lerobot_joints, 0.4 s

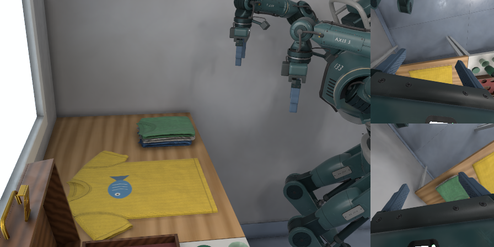R joints 132 -11 -116 44 -38 99 -130, 476 67 324, 0 0 -100, 0 100 0, 110. L joints 26 130 -7 111 132 -97 12, 273 420 300, 0 0 -100, 0 100 0, 110. Torso joints 258. Base. Camera 311 1610 716, 22 -89 -40, -97 -24 2
{"right_j1.pos": 132.3, "right_j2.pos": -11.4, "right_j3.pos": -116.1, "right_j4.pos": 44.4, "right_j5.pos": -37.9, "right_j6.pos": 99.2, "right_j7.pos": -129.9, "right_grip.pos": 100, "left_j1.pos": 26.3, "left_j2.pos": 129.8, "left_j3.pos": -6.8, "left_j4.pos": 111.4, "left_j5.pos": 132.1, "left_j6.pos": -97.1, "left_j7.pos": 12.2, "left_grip.pos": 100, "t1.pos": 258.0, "forward.pos": 0.0, "left.pos": 0.0, "turn_left.pos": 0.0}

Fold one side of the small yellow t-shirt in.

{"right_j1.pos": 132.3, "right_j2.pos": -11.4, "right_j3.pos": -116.1, "right_j4.pos": 44.4, "right_j5.pos": -37.9, "right_j6.pos": 99.2, "right_j7.pos": -129.9, "right_grip.pos": 100, "left_j1.pos": 26.2, "left_j2.pos": 129.8, "left_j3.pos": -6.8, "left_j4.pos": 111.4, "left_j5.pos": 132.1, "left_j6.pos": -97.1, "left_j7.pos": 12.2, "left_grip.pos": 100, "t1.pos": 257.9, "forward.pos": 32.8, "left.pos": 46.4, "turn_left.pos": -0.9}
